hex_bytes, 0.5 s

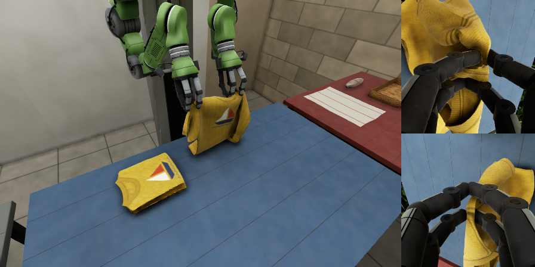R -21 333 509, 23 89 -38, -46 45 77, 0, tips 18 -4 147, 18 5 148, -18 8 148, -18 -8 148. L 131 343 610, 23 90 -38, 45 -45 -77, 0, tips 19 22 145, 18 6 142, -18 -7 148, -18 2 147. Base. Camera 612, 2 67 74, 100 -2 0

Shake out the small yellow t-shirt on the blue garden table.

80264AB337C58187FAFFF8008008008008008008008008008008008008059A0B2E8458027FFFFF80080080080080C802800800800800800800800800800
